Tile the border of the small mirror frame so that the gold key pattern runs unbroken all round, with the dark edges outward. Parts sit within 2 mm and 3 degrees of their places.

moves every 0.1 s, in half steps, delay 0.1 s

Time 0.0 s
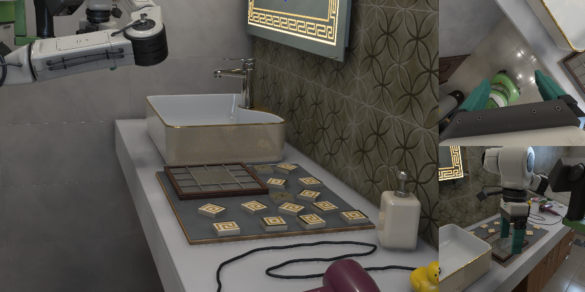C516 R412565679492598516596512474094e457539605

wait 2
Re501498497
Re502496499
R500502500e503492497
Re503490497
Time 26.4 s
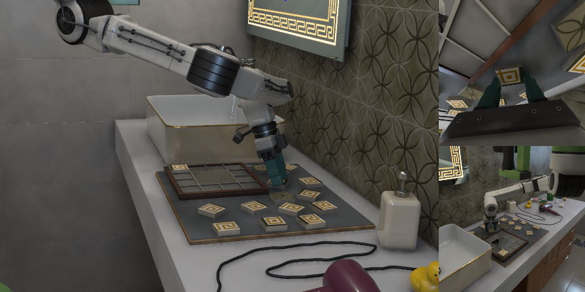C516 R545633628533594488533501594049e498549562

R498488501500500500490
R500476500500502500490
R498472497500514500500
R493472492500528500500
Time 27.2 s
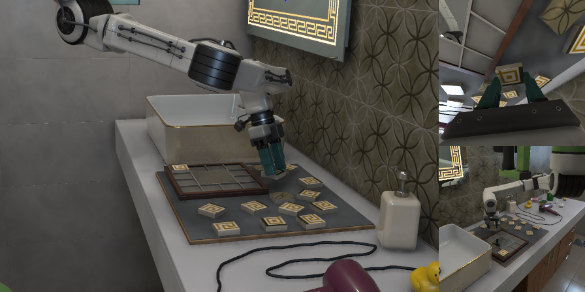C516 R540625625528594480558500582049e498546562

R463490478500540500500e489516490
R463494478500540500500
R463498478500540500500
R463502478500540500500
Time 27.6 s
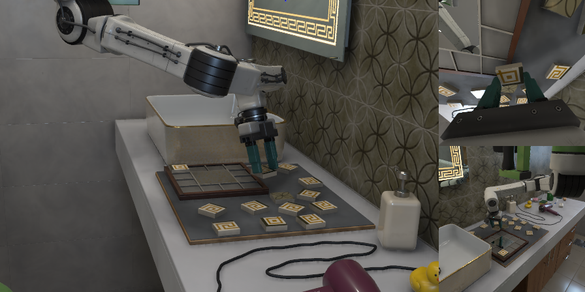C516 R533623620521594473579500561049e496549559

R464504479500540500500
R468506482498540501500
R478510487498536501500
R486510492500528500500e491524501
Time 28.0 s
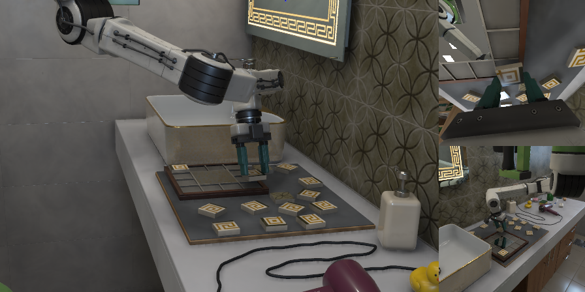C516 R526624616512594467593500535049e494552558

R492506495500516500500
hold
hold
hold
R500508500
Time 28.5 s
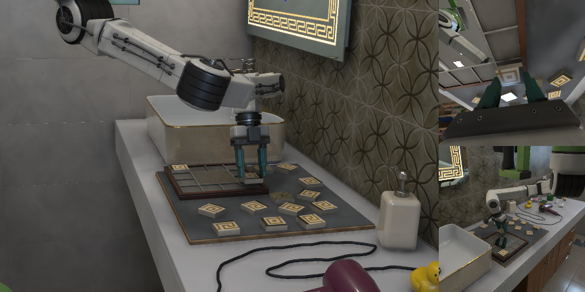C516 R525626615509594466597500526049e493556558

R500516500
R500520500
R500518500
hold
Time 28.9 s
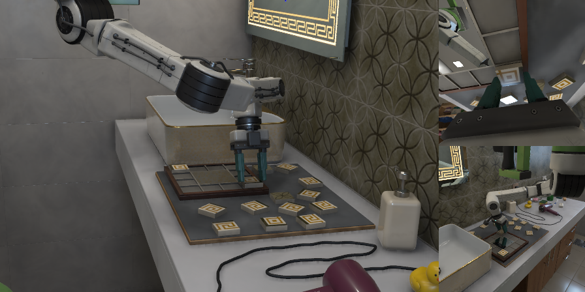C516 R525629615509594466597500526049e493557558

R500502500
hold
hold
R500500500500500500521
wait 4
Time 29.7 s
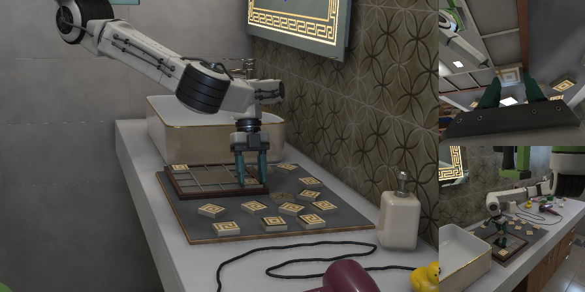C516 R525630615509594466597500526052e493557559

hold
hold
hold
R500492500
R500480500
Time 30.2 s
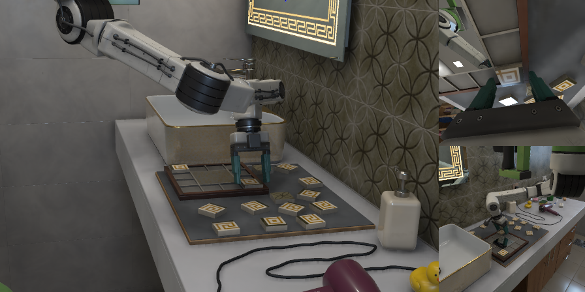C516 R525630615509594466597500526070e493557559

R501466490
R505458469
R510460443501500502500e484448454
R513470420503502501500e471442440
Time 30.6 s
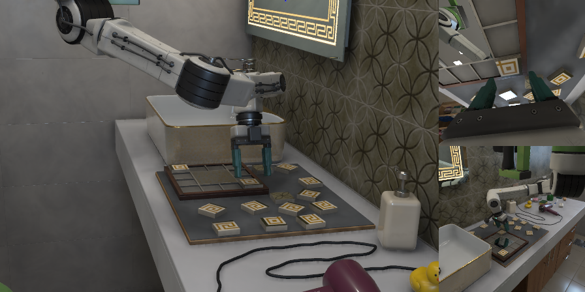C516 R525624612509594466597500526070e492553556

R515480403e456456433
R516488398e445476435
R516496398
R518502397
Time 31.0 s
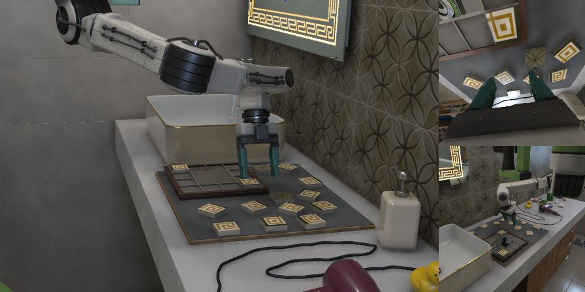C516 R528619594508594467597500525070e484544543

R516508398503502501500
R517514399
R517524406
R515534415e461514477
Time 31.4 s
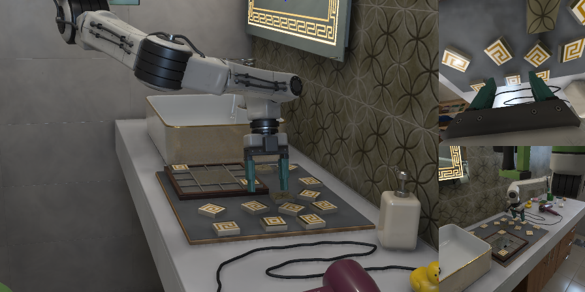C516 R532621572508595468597500524070e473541533

R511538436
R507538461502502499500
R503528482
R499514494
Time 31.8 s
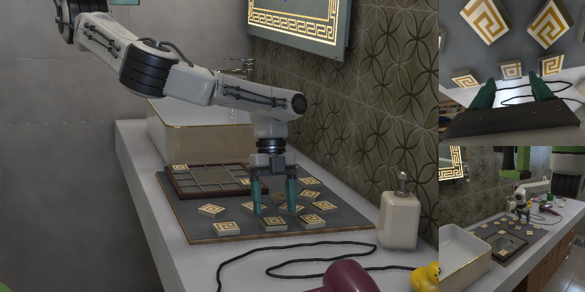C516 R534628558507595469597500524070e467545530

hold
hold
hold
R500510500500500500460
R502518499498502501460
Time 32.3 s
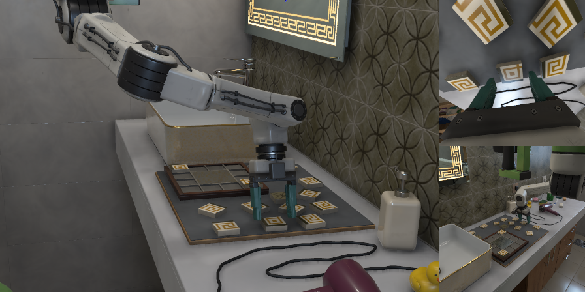C516 R534630557508595469597500523070e467546530

R500516500498502501460
R500506500500500500460
R500500500502500499460
R500498500500500500460
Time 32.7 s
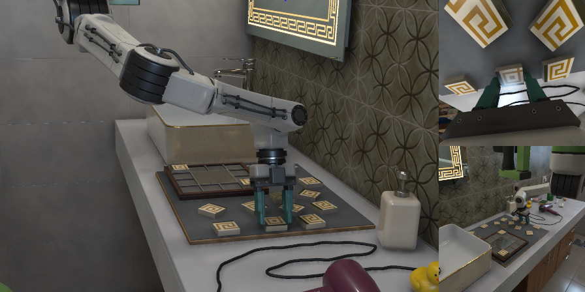C516 R534633557507595469597501523050e467547531

R500498500500500500490
R500496500499500498490
R500488500499500498490
R498476504500500500500
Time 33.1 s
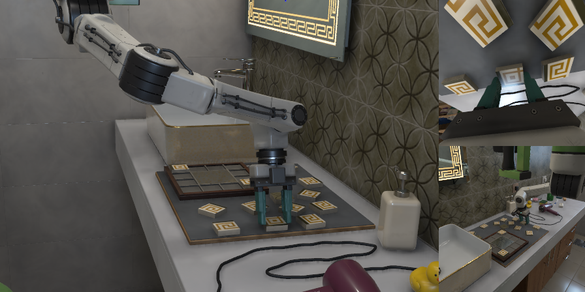C516 R534633557507595469597500523049e467547531

R488460512
R477448523
R456450543500498500500
R440460559e490484492
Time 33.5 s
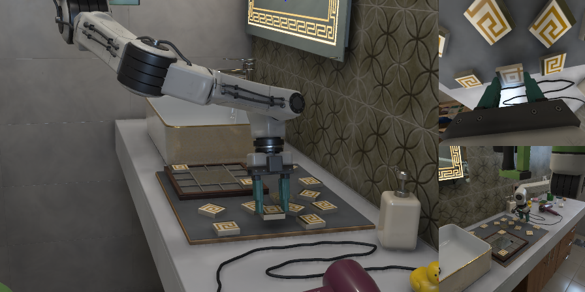C516 R532625559508595469597500523049e466542529

R431472569e492500495
R430480570
R428486571
R426492572501498502500
